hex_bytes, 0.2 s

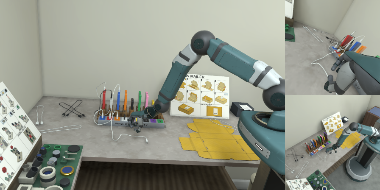R 8 642 1118, -22 97 -5, -64 -11 76, 9, tips 17 27 106, 18 59 108, 6 43 74. Base. Camera 707, 4 37 93, 100 -10 0

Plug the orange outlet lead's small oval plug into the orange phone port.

79578584E787911946E9D8008008008087DE801800800800800800800
